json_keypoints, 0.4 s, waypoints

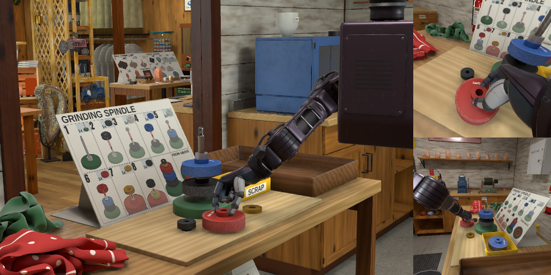R 424 -39 915, 5 50 -87, 100 -10 0, 15, tips 13 20 104, 12 59 105, 6 36 57, -8 34 51, -18 34 46. Base. Camera -282 1151 1325, 53 -83 -17, -85 -53 -2
{"arm": {"points": [418.5, -99.1, 1019.0, 406.6, -37.8, 915.0, 441.7, -41.2, 915.0], "thumb": [12.5, 19.6, 104.4], "index": [12.4, 58.7, 105.0], "middle": [5.6, 36.2, 56.7], "ring": [-8.2, 33.6, 51.1], "little": [-18.0, 33.5, 45.7]}, "base": [0.0, 0.0, 0.000]}

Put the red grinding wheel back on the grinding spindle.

{"arm": {"points": [446.1, -90.2, 1102.3, 441.5, -29.5, 998.4, 462.2, -31.5, 998.4], "thumb": [17.0, 56.8, 87.4], "index": [18.9, 23.6, 88.0], "middle": [5.5, 36.7, 53.2], "ring": [-8.2, 34.7, 48.1], "little": [-17.8, 34.0, 44.8]}, "base": [0.1, 0.1, 0.000]}
